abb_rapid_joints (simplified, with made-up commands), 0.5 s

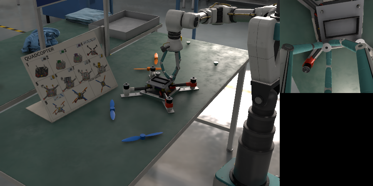R joints 84 8 -83 116 83 -100 134, 419 142 85, 0 0 -100, 89 -46 0, 18, tips 0 -16 198, 16 3 199, -7 12 198. Torso joints 299. Base. Camera -512 1300 817, 62 -62 -49, -71 -71 0
MoveAbsJ [84.0,7.5,-82.8,115.7,83.0,-99.9,134.2], v10, fine, tool0;
g_MoveTo 17.7;
Set_thumb [0.0,-15.5,198.0];
Set_index [16.2,3.5,198.9];
Set_middle [-6.8,11.8,198.1];
Set_torso [298.9];
Set_base [0.0,0.0,0.0];

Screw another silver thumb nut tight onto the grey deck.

MoveAbsJ [84.1,7.4,-82.7,115.6,83.0,-99.9,134.4], v10, fine, tool0;
g_MoveTo 22.9;
Set_thumb [1.0,5.6,190.0];
Set_index [-23.1,1.0,183.4];
Set_middle [7.5,-22.8,184.3];
Set_base [0.0,0.1,0.0];
